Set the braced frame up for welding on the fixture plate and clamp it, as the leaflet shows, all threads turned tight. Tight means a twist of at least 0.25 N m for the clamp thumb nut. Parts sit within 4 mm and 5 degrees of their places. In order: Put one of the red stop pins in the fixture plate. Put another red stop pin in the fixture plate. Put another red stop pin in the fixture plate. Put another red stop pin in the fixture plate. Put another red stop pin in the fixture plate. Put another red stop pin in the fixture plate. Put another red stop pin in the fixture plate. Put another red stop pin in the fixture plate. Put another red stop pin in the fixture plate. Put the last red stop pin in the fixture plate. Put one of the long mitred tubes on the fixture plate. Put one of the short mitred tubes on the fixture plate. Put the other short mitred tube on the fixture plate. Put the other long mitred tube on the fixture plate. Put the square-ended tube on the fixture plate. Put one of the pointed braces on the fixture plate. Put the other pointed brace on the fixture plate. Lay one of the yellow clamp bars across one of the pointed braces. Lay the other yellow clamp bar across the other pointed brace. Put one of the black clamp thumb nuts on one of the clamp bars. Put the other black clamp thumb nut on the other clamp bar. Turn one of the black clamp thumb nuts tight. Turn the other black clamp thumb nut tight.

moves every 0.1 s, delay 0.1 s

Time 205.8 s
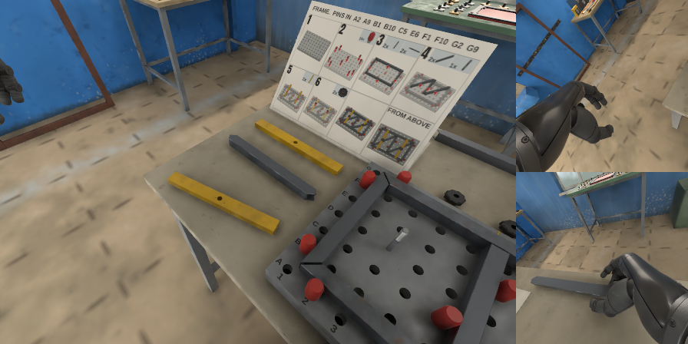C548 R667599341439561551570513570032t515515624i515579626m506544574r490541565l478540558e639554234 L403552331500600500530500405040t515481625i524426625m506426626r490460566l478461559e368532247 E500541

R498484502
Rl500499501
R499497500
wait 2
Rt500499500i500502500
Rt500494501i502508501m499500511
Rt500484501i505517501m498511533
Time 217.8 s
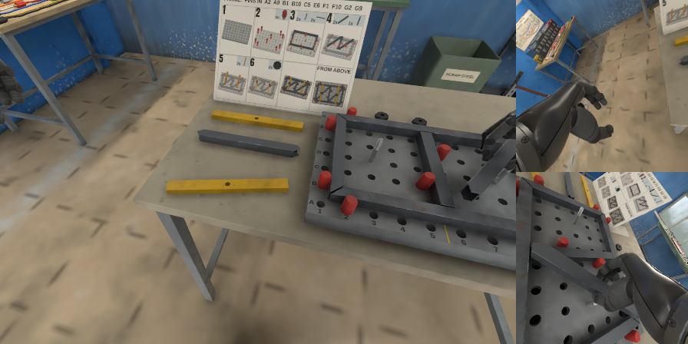C548 R619586337501600502438499579019t515529624i524563625m507563626r490543556l478541551e637555244 L403552331500600500530500405040t515481625i524426625m506426626r490460566l478461559e368532246 E500541

hold
hold
R500500498499501500500
R501503498499501499500
R500505498499501499500t503525491m499487494
R500505499
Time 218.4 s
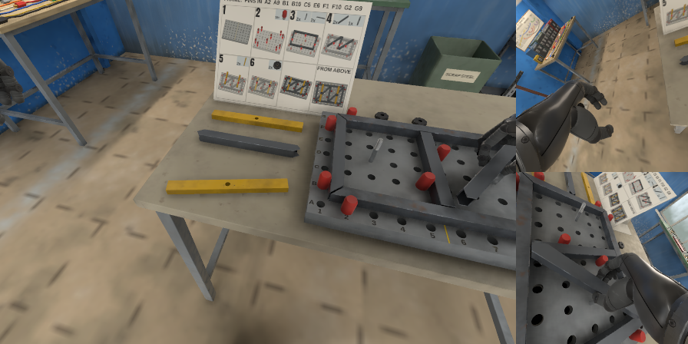C548 R619589337501600501439500579019t515529624i524563625m507563626r490543556l478541551e637555244 L403552331500600500530500405040t515481625i524426625m506426626r490460566l478461559e368532246 E500541

R500506499
R500508499
R499511499
R499512499
R499507499
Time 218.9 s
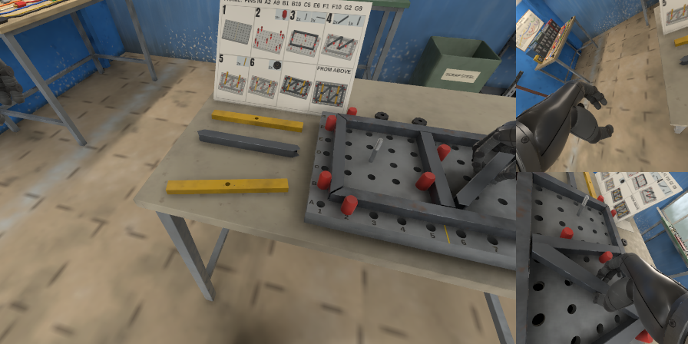C548 R619594337502600500439501579019t515529624i524563625m507563626r490543556l478541551e638555243 L403552331500600500530500405040t515481625i524426625m506426626r490460566l478461559e368532246 E500541

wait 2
R499499499t502520494i498491498m499490496
Rt501507498i499497499m500497498
Rt500499500i500501500m500501500
Rt500499500m500501500
Rt500498500i500502500m500502500
Rt500498500i500502500m500502500
Rt500495500i500506500m500506500r500499501l500499501
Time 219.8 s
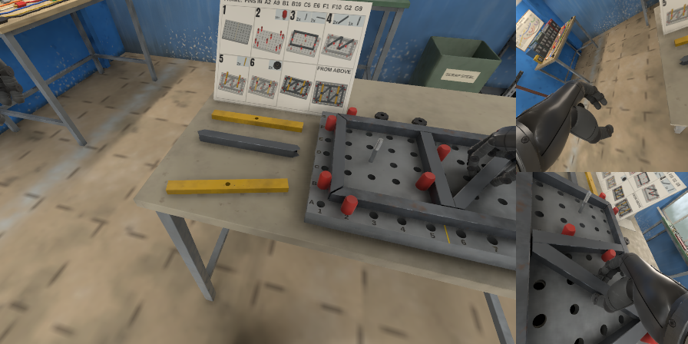C548 R619596337502600500439501579025t515526625i524565626m507565626r490543556l478541551e638556243 L403553331500600500530500405040t515481625i524426625m506426626r490460566l478461559e368532247 E500541

Rm500506500r500499502l500499504
Rt500497500r500498506l500499503
Rr500499504l501499506
R500497499r500499507l501499504
R500489499l501499504
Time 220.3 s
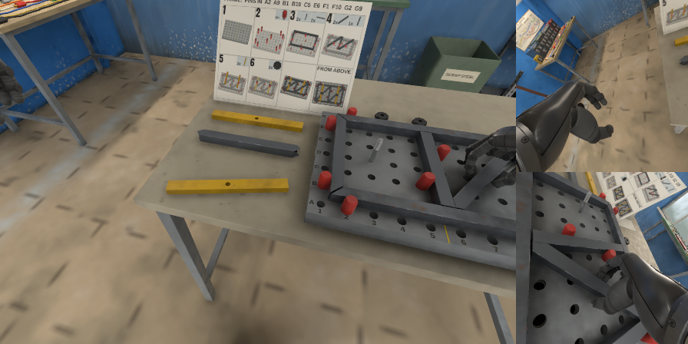C548 R619596337502600500439501579035t515522625i524571626m507572626r490541561l478540556e638555243 L403553331500600500530500405040t515481625i524426625m506426626r490460566l478461559e368532247 E500541

R500479500t500501500r500499503l500500502
R498468500r500500502
R497459500r500500501e499494509
R494450501500501500500e498492513
R490445503500502500500e496492519
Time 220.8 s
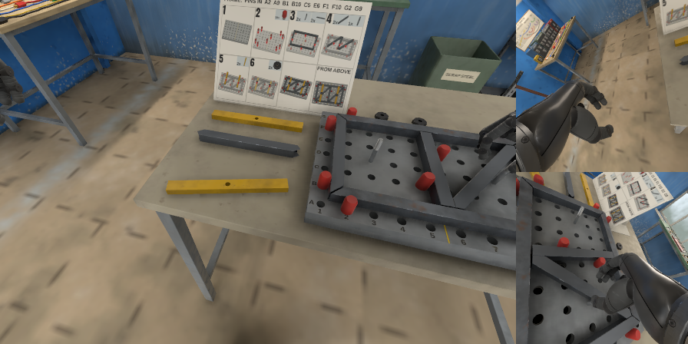C548 R618582337502600501439501579034t515522625i524571626m507572626r490540566l478539559e637554245 L403552331500600500530500405040t515481625i524426625m506426626r490460566l478461559e368532247 E500541

R483445505500503500500e495491522
R478446506500505500500
R471451508499506500500
R464454510500507500500t500498500i500502500m500501500
R458462512500509500500
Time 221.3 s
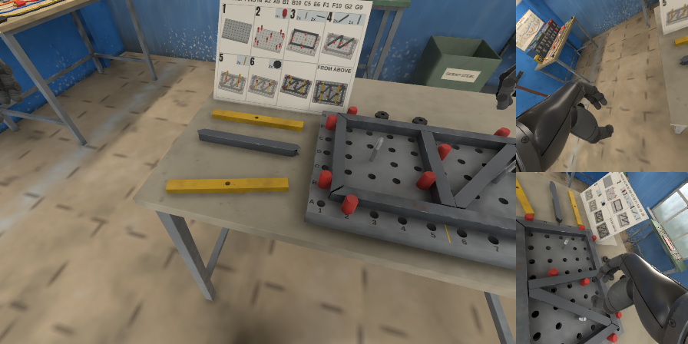C548 R608555340501600500446501584034t515523625i524571626m507572626r490540566l478539559e634549256 L403552331500600500530500405040t515481625i524426625m506426626r490460566l478461559e368532246 E500541

R454468513500510500500
R450475514500510500500
R447480515500510500500
R445485516500511500500
R445489515500512500500
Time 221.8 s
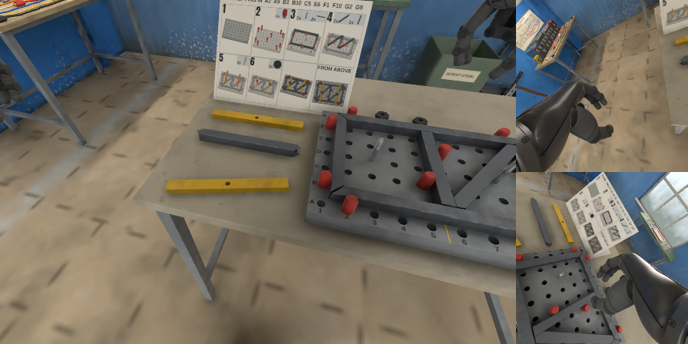C548 R583542347502600500461501592037t515521625i524573626m507573626r490540566l478539559e626542272 L403552331500600500530500405040t515481625i524426625m506426626r490460566l478461559e368532246 E500541

R445493515500512501500e474485529
R444496515500512501500e471483528
R445498515501512500500
R445499515501512500500
R447502515501511501500
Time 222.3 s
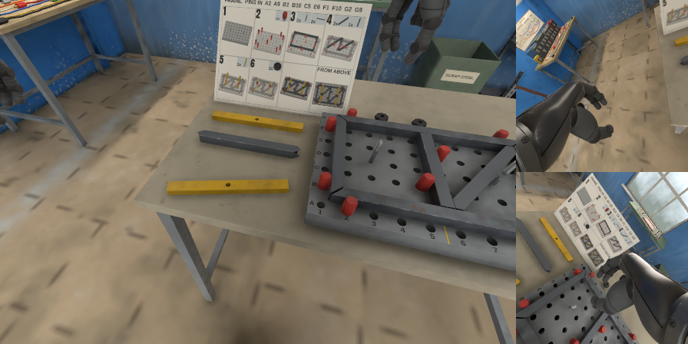C548 R555540356501600499482501598037t515521625i524573626m507573626r490540566l478539559e611535288 L403553331500600500530500405040t515481625i524426625m506426626r490460566l478461559e368533247 E500541

R448503516500511501500
R449506515500511500500
R450508514501511500500e458491520
R453513512501510500500
R456517512501509501500
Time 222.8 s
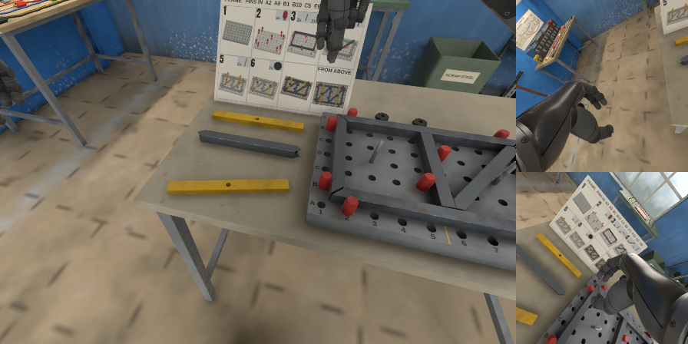C548 R528543363501600499501501600037t515521625i524573626m507573626r490540566l478539559e590530300 L403553331500600500530500405040t515481625i524426625m506426626r490460566l478461559e369532246 E500541

R458522511500509501500
R462525511500508500500
R466529509501507500500
R471532508501507500500
R476535506501506500500e477514507
